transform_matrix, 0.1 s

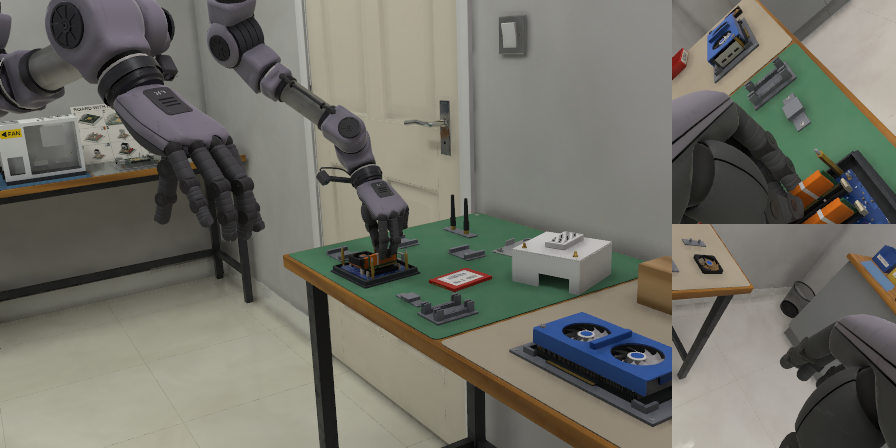R 400 -300 303, 0 0 -100, 100 0 0, 96, tips 15 -12 123, 26 105 124, 5 106 125, -16 106 122, -40 102 103. L 242 343 55, 3 2 -100, -87 49 -2, 0, tips 15 -40 124, 21 -55 125, 5 -54 125, -12 -43 56, -28 -40 51. Base. Camera 893 -809 475, -53 81 -26, 84 53 -7
right matrix: -0.001 1.000 0.001 0.400 1.000 0.001 0.001 -0.300 0.001 0.001 -1.000 0.303; gripper: 0.096; thumb: 0.015 -0.012 0.123; index: 0.026 0.105 0.124; middle: 0.005 0.106 0.125; ring: -0.016 0.106 0.122; little: -0.040 0.102 0.103
left matrix: -0.491 -0.871 0.027 0.242 -0.871 0.491 0.015 0.343 -0.026 -0.016 -1.000 0.055; gripper: 0.000; thumb: 0.015 -0.040 0.124; index: 0.021 -0.055 0.125; middle: 0.005 -0.054 0.125; ring: -0.012 -0.043 0.056; little: -0.028 -0.040 0.051
base: 0.000 0.000 0.000

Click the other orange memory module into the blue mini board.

left matrix: -0.498 -0.866 0.027 0.242 -0.866 0.499 0.015 0.342 -0.027 -0.016 -1.000 0.049; thumb: 0.021 -0.077 0.103; index: 0.019 -0.034 0.115; middle: 0.005 -0.034 0.114
